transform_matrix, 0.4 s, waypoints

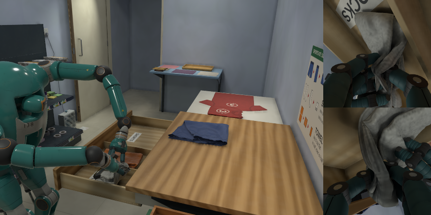R 604 -15 814, 13 73 -68, -87 41 28, 0, tips 0 -7 146, 12 4 147, -12 6 147. L 555 7 794, 7 -71 -70, 61 58 -53, 0, tips 0 8 146, 12 -4 147, -12 -4 147. Base. Camera 1058 -954 1476, -26 91 -33, 96 29 3
right matrix: -0.483 -0.866 0.130 0.604 -0.549 0.415 0.726 -0.015 -0.683 0.279 -0.675 0.814; gripper: 0.000; thumb: 0.000 -0.007 0.146; index: 0.012 0.004 0.147; middle: -0.012 0.006 0.147
left matrix: -0.789 0.611 0.065 0.555 0.393 0.584 -0.710 0.007 -0.472 -0.534 -0.701 0.794; gripper: 0.000; thumb: 0.000 0.008 0.146; index: 0.012 -0.004 0.147; middle: -0.012 -0.004 0.147
base: 0.000 0.000 0.000

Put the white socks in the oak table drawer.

right matrix: -0.483 -0.866 0.130 0.604 -0.548 0.414 0.726 -0.015 -0.683 0.279 -0.675 0.813; thumb: 0.000 0.020 0.130; index: 0.012 -0.019 0.135; middle: -0.012 -0.016 0.136
left matrix: -0.796 0.602 0.064 0.556 0.389 0.589 -0.708 0.006 -0.464 -0.539 -0.703 0.793; thumb: 0.000 -0.019 0.130; index: 0.012 0.018 0.135; middle: -0.012 0.018 0.135
